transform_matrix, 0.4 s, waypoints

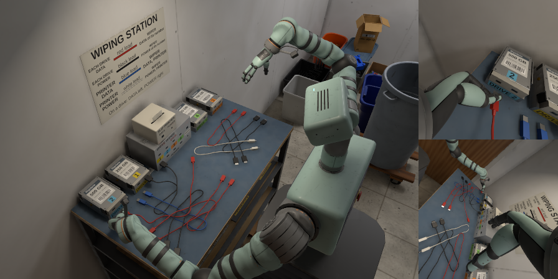R 420 -308 364, 16 -8 -98, 42 91 0, 81, tips 13 -10 103, 18 89 104, 3 90 105. L 612 315 41, 34 -74 -58, -66 -62 41, 0, tips 28 -34 105, 14 -42 105, 6 -38 53. Base. Camera -30 704 1132, 39 -58 -71, -84 -55 0
right matrix: -0.893 0.420 0.160 0.420 0.413 0.907 -0.076 -0.308 -0.177 -0.002 -0.984 0.364; gripper: 0.081; thumb: 0.013 -0.010 0.103; index: 0.018 0.089 0.104; middle: 0.003 0.090 0.105
left matrix: 0.665 -0.665 0.340 0.612 -0.243 -0.624 -0.743 0.315 0.706 0.411 -0.576 0.041; gripper: 0.000; thumb: 0.028 -0.034 0.105; index: 0.014 -0.042 0.105; middle: 0.006 -0.038 0.053
base: 0.000 0.000 0.000

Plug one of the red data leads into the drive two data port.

right matrix: -0.893 0.422 0.157 0.420 0.414 0.907 -0.077 -0.308 -0.175 -0.004 -0.985 0.363
left matrix: 0.711 -0.658 0.250 0.606 -0.462 -0.704 -0.540 0.313 0.531 0.268 -0.804 0.041; thumb: 0.017 -0.051 0.099; index: 0.017 -0.027 0.099
